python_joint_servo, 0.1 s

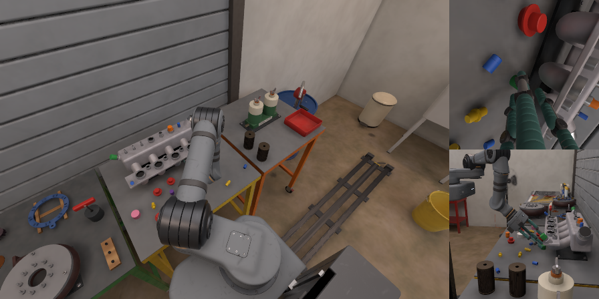R joints -33 78 73 120 -20 -68 -143, 597 -100 879, 74 1 -67, 33 87 37, 42. Torso joints 886. Base. Camera 2 121 1716, 52 -40 -76, -61 -79 0
arm.servo_j([-0.579, 1.369, 1.281, 2.097, -0.354, -1.187, -2.490])
arm.gripper.move(0.042)
torso.move(0.886)
base.move(0.000, 0.000, 0.000)

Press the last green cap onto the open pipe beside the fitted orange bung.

arm.servo_j([-0.579, 1.347, 1.304, 2.059, -0.341, -1.178, -2.479])
